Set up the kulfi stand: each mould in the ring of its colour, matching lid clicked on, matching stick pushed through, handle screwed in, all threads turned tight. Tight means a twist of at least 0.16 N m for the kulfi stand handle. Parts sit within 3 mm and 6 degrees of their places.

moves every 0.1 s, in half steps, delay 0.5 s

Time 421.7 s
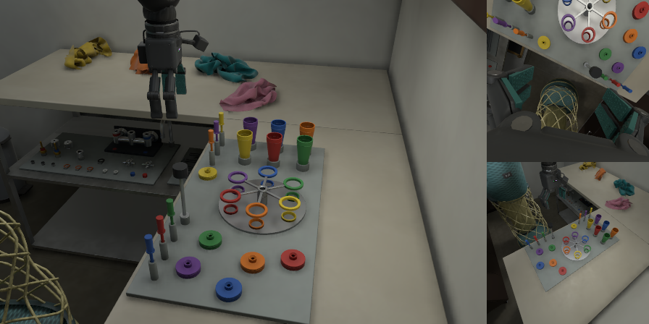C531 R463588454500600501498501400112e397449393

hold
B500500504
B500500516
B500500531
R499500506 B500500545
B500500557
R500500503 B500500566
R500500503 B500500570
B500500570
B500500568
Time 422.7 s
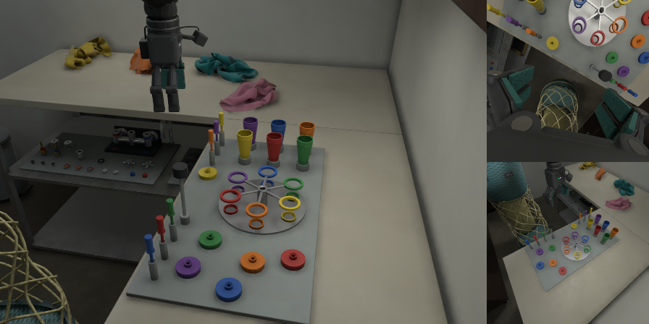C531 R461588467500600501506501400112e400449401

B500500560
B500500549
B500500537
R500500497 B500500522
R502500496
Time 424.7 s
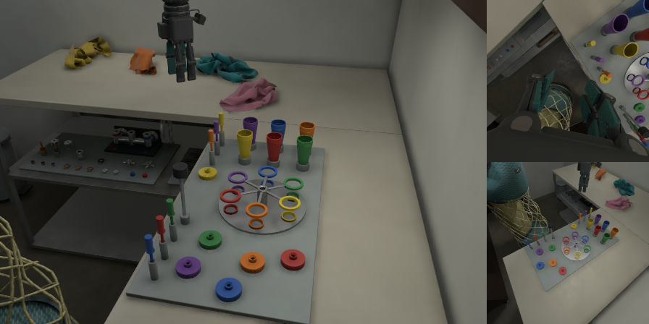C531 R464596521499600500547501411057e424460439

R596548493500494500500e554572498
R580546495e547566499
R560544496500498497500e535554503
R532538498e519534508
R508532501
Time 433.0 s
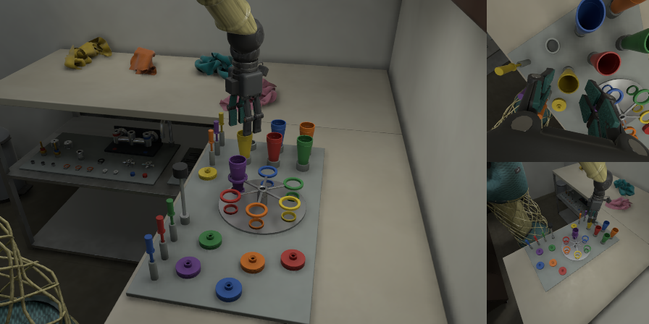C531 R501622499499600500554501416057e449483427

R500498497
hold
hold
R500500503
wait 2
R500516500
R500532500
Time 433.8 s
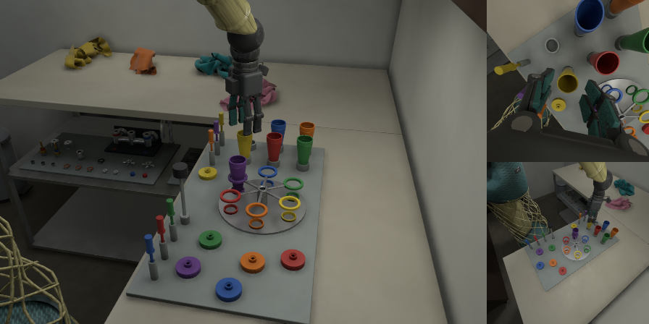C531 R502621499499600501554501416057e449483426

R500538500
R498532501500500500460
R498518501499500498460
R500506500500500497460
R498502501502500499461
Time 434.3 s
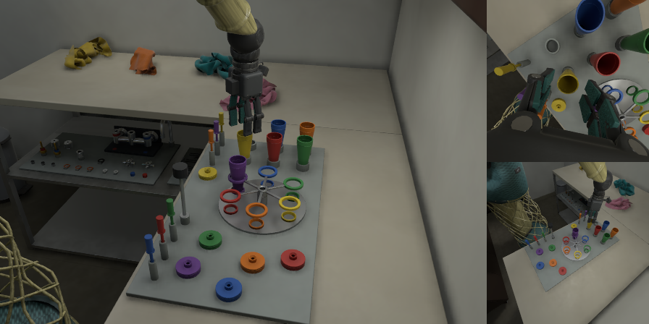C531 R501624499499600500554501416057e450485427

hold
hold
hold
hold
R498482501
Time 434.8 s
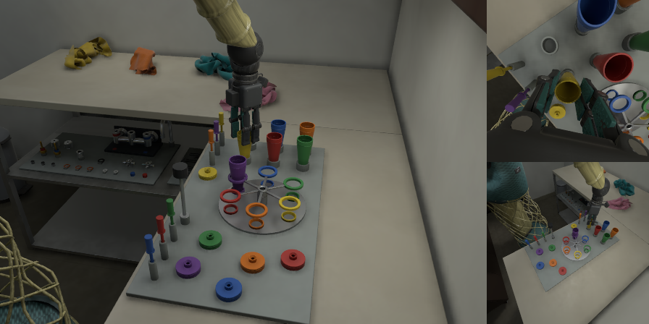C531 R502629499500600500554500416039e450487429

R499464498
R504450489e492476471
R509450473
R523462441
R531474417
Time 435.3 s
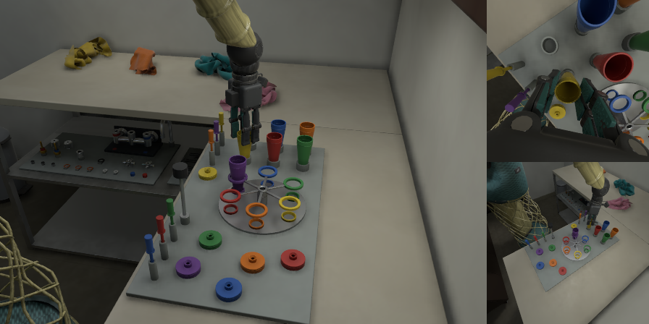C531 R502628499500600501554501416039e450486429

R537480408
R537480408498500501500e505494425
R535484406e505498422
R537484408
R535484406
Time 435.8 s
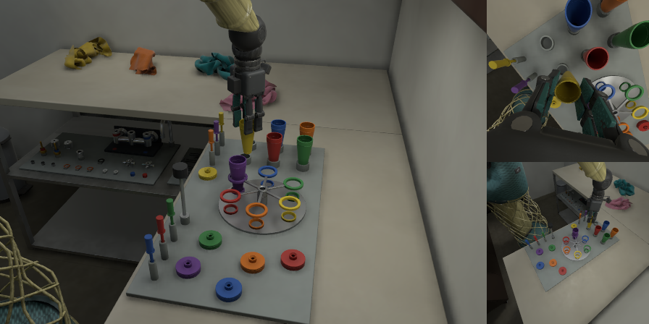C531 R505618490500600501554501416039e449480416

R534486407
R535488406e498506430
R537492408
R531502422
R524510440
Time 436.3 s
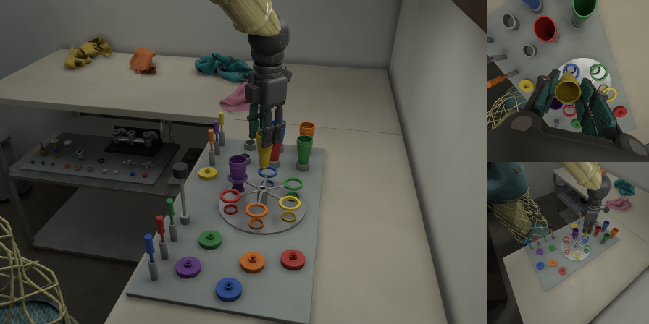C531 R516613464499600501554501416039e449479396

R513516464
R503516485
R500510497
R500504500
hold
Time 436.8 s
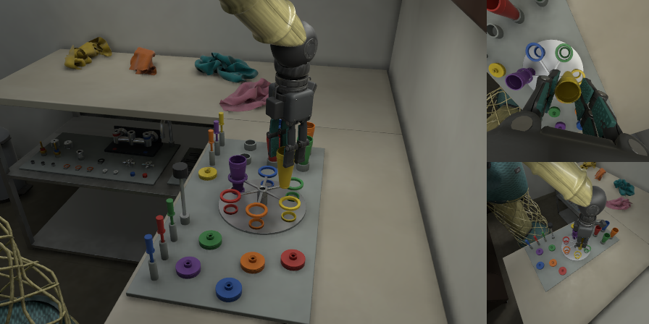C531 R526612440499600501554501416039e450481380

R500498503
hold
hold
hold
R497510500
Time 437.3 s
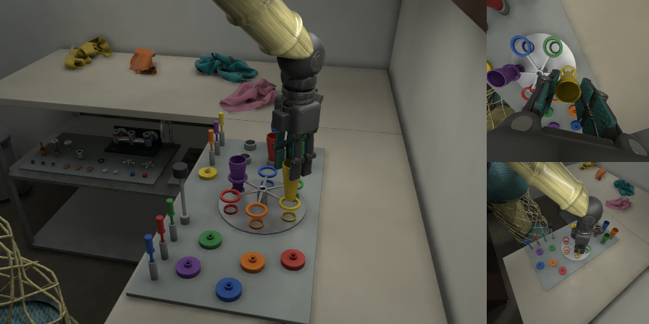C531 R527615437500600500554500416039e451483380

R497524500
R500542500
R500548500e518528504
R500542500
R500528500
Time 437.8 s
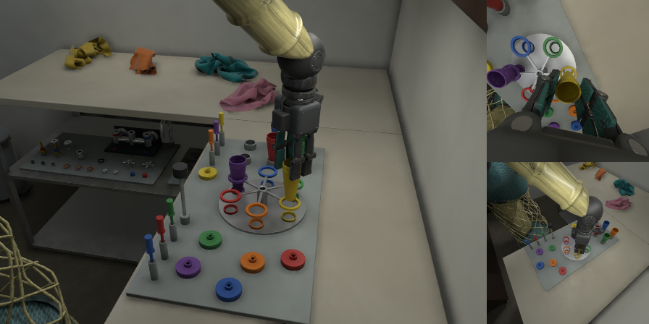C531 R527615437500600500554500416039e451483380

R497516500
R498510501500500500518
hold
hold
hold
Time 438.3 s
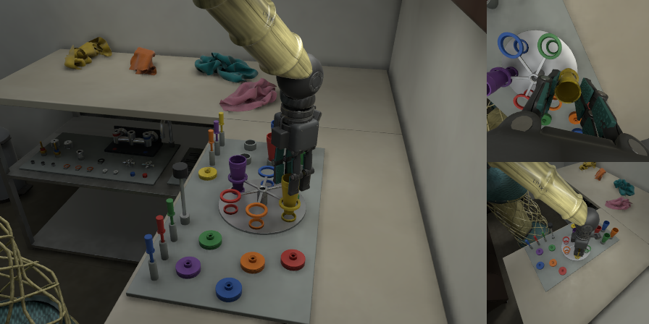C531 R527626437499600500554501416039e455489382

hold
hold
R498482501
R500464503
R503456513
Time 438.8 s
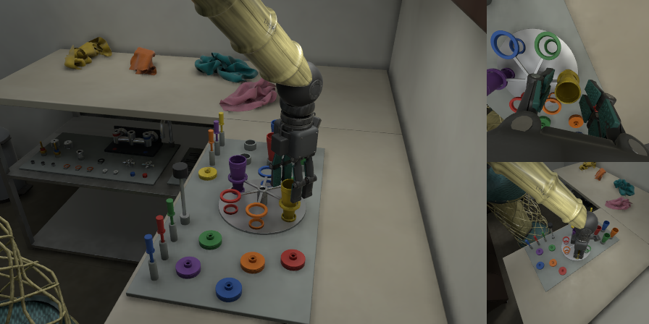C531 R527628437499600500554501416057e455490382

R506460531
R515472562
R524482588
R527492596e518520568
R527494599e519526566
R527496599e517528570
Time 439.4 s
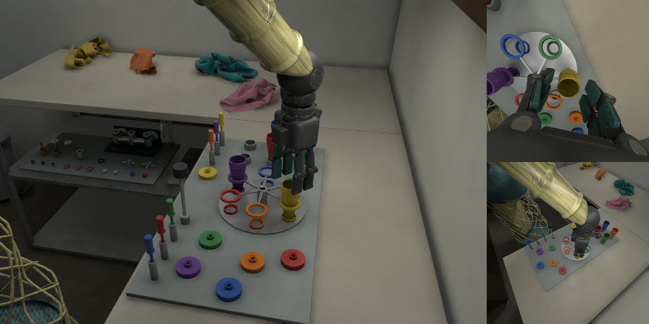C531 R527621439499600500554501416057e453486383

R526498601e515532574
R526500601
R524500595500500497500
R520506584
R517514563
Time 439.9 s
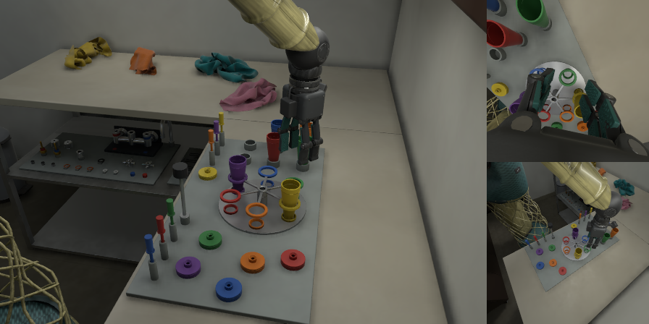C531 R534617465499600500554501416057e457492402

R511518537
R504520515
R500512503
hold
hold
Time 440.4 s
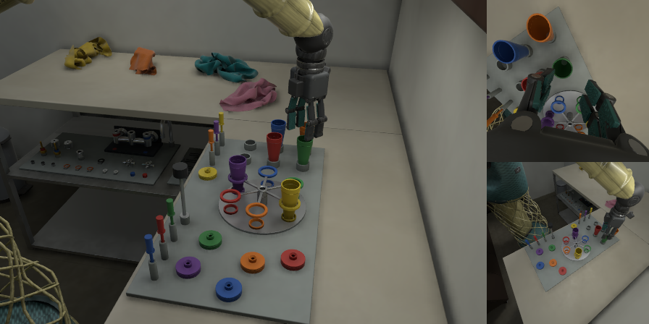C531 R540618488499600500554500416057e460501421

hold
hold
R500516497
R501534494
R502540496
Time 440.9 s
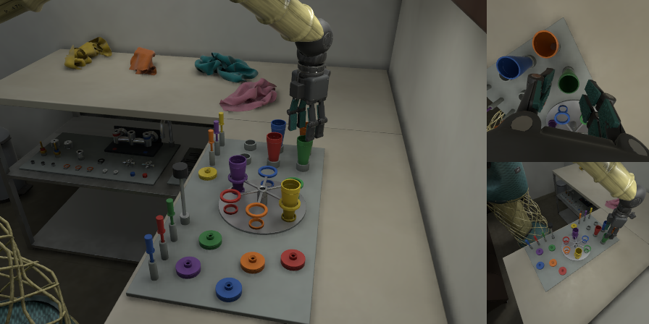C531 R541621491500600500554500416057e461504423

R502530499500500500460
R498518501500500500460
R498508504502498499460
R498504504502498499490
R498504501500500500490
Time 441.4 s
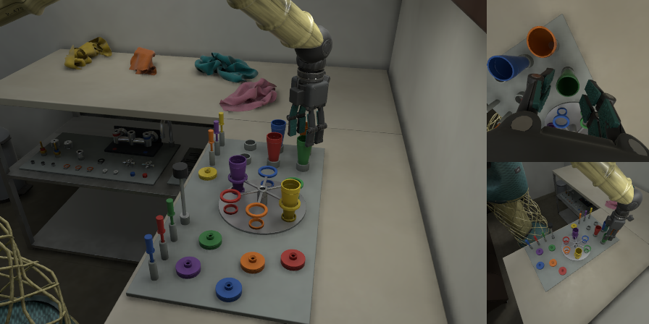C531 R541628490500600500554500416057e462507424

R498504501501500502490
hold
hold
hold
R500482503e498494491
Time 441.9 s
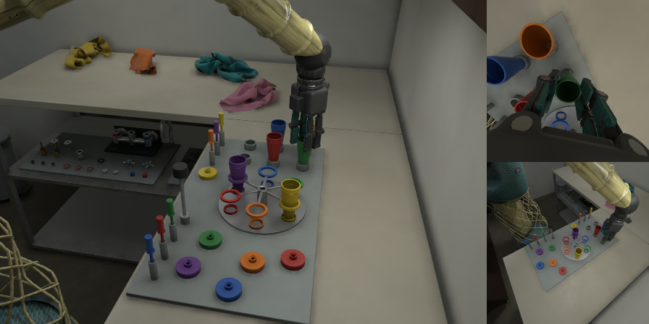C531 R541629491500600500555500416039e462508425

R497462500500500500500e495480484
R492446481
R485444456500498500500
R478450430500496500500
R472460413500494503500
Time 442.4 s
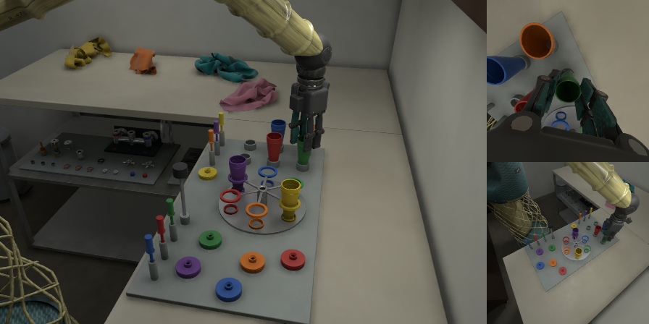C531 R541627491500600501555501416039e462508424

R469466402500494503500
R470470404498494501500
R473482417
R477498432498496501500e487482441
R487512457
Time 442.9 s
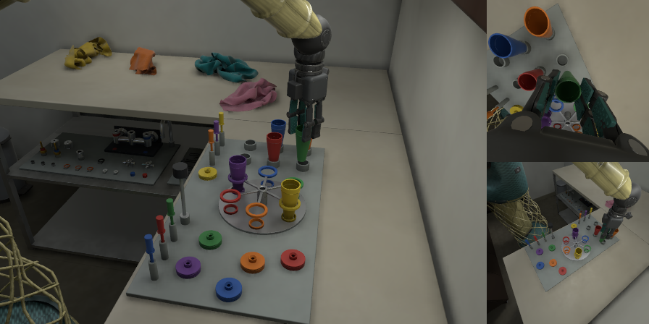C531 R537615477500600501557501418039e458494409

R495520481
R499514496
hold
hold
hold
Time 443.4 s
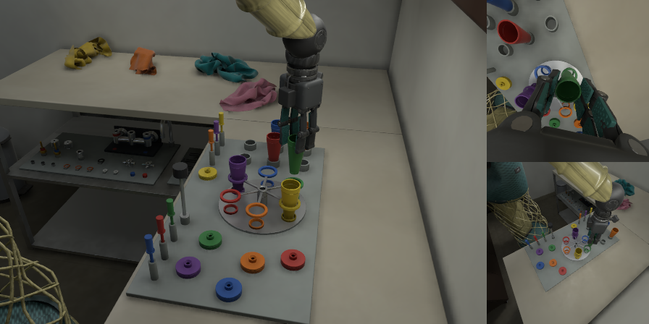C531 R531613456500600501560501420039e454486392

R500500503
hold
hold
hold
R500512500
